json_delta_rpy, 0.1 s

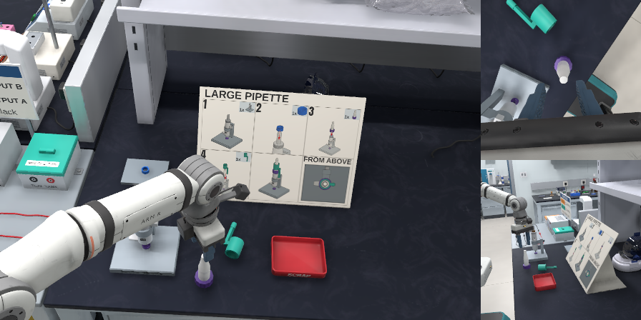R 482 -277 141, 3 -2 -100, -76 -65 -1, 44. Camera -37 -391 977, 68 7 -73, 16 -98 6

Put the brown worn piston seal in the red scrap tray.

{"arm": {"position": {"x": 4.2, "y": 12.2, "z": 16.8}, "rotation": {"roll": -3.5, "pitch": -3.7, "yaw": 1.0}}}
